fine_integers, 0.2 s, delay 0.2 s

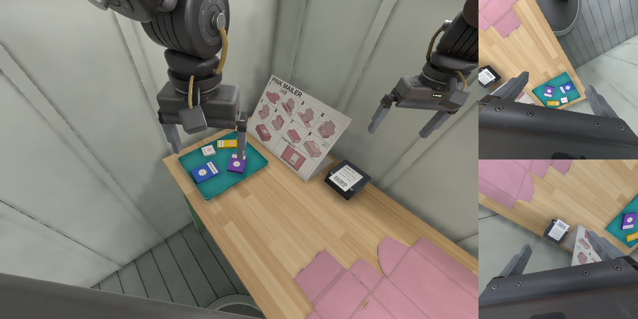R 547 -322 395, 0 0 -100, 0 100 0, 110. L 375 103 444, 0 0 -100, 0 100 0, 110. Base. Head 8 49. Camera 129 10 714, 64 9 -76, 14 -99 0
54655,-32164,39488,-11,-31395,-9,11000,37475,10275,44388,18,-31395,-14,11000,0,0,0,1384,8615

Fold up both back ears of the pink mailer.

54598,-32122,39501,-11,-31409,3,11000,37378,10289,44371,21,-31416,-5,11000,5397,-343,-1322,1384,8616
